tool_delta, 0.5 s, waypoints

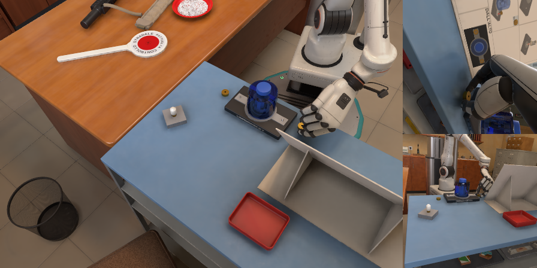R 288 907 638, -55 81 21, -38 -2 -92, 10, tips 20 43 176, 22 86 178, 10 64 89, -14 61 79, -31 60 72. Base. Camera 926, -5 82 56, 100 5 0

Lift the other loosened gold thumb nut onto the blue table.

R501499501500500500506t500494500i499506500m500500501r500499500l500500501 B500500500
